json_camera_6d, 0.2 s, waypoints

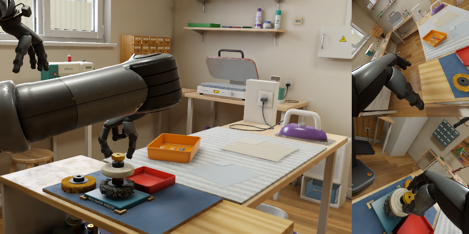R -154 96 1057, -4 98 18, -98 -8 20, 42, tips 17 17 123, 26 76 125, 6 76 125, -13 41 60. L -422 -144 1138, -4 98 19, -30 17 -94, 96, tips 17 13 122, 29 -106 123, 6 -107 125, -18 -107 121. Camera 1291, 4 -98 -19
{"right": {"position": [-0.154, 0.096, 1.057], "rotation": [-0.211, 0.171, -0.962, -0.977, -0.079, 0.200], "gripper": 0.042, "thumb": [0.017, 0.017, 0.123], "index": [0.026, 0.076, 0.125], "middle": [0.006, 0.076, 0.125], "ring": [-0.013, 0.041, 0.060]}, "left": {"position": [-0.422, -0.144, 1.138], "rotation": [0.953, 0.099, -0.286, -0.299, 0.170, -0.939], "gripper": 0.096, "thumb": [0.017, 0.013, 0.122], "index": [0.029, -0.106, 0.123], "middle": [0.006, -0.107, 0.125], "ring": [-0.018, -0.107, 0.121]}}

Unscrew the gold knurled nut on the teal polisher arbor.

{"right": {"position": [-0.154, 0.096, 1.057], "rotation": [-0.849, 0.064, -0.524, -0.526, -0.180, 0.831], "gripper": 0.045, "thumb": [0.017, 0.016, 0.123], "index": [0.027, 0.077, 0.125], "middle": [0.006, 0.077, 0.125], "ring": [-0.013, 0.040, 0.066]}, "left": {"position": [-0.423, -0.144, 1.138], "rotation": [0.953, 0.099, -0.285, -0.298, 0.171, -0.939], "gripper": 0.096, "thumb": [0.017, 0.013, 0.122], "index": [0.029, -0.106, 0.123], "middle": [0.006, -0.107, 0.125], "ring": [-0.018, -0.107, 0.121]}}
